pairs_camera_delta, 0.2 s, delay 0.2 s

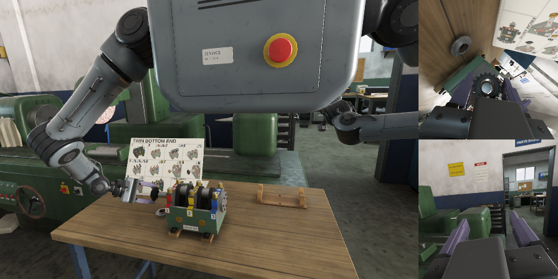R 434 -181 886, 11 -46 88, 98 -10 -18, 80. L -236 228 919, 86 26 44, 13 -95 30, 56. Base. Camera 1370, -5 -96 -28

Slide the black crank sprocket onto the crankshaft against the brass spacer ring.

R: position x=+0 y=+0 z=+0 | L: position x=+9 y=-1 z=-2 rotation rx=+0.0 ry=+0.0 rz=-0.1 grip=-10 | base forward=+0 left=+0 turn_left=+0.0
